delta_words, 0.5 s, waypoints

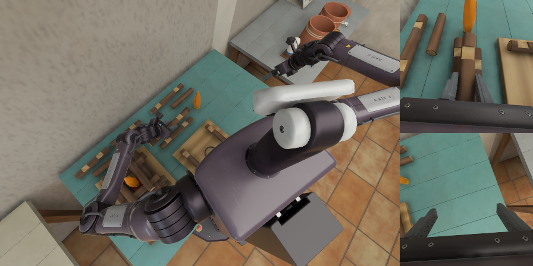R 394 698 622, -28 90 33, 82 4 57, 110. L -100 883 419, 49 66 56, 75 0 -66, 29. Base. Camera 964, 5 92 39, 100 -5 0

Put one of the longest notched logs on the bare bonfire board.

R right 0 L right 113 up 10 near 44 tipaway 0 close 29
